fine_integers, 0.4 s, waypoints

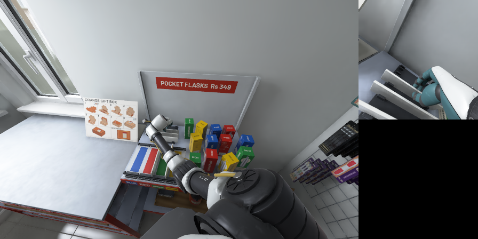R 599 -380 52, 8 -9 -99, 66 -74 12, 6, tips 15 35 125, 24 56 126, 6 56 126, -10 40 66, -21 39 59. Base. Head -40 40. Camera 60 -58 674, 58 -49 -65, -64 -77 0
59874,-37962,5218,28265,10817,607,599,1511,3531,12475,2375,5615,12582,636,5646,12576,-974,4011,6616,-2139,3889,5946,0,0,0,-6974,7012

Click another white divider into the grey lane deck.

59866,-37906,4867,28266,10810,606,0,1597,4267,12291,2373,5276,12552,645,5215,12465,-974,4011,6517,-2139,3889,5846,-1,-6,4,-6953,7006
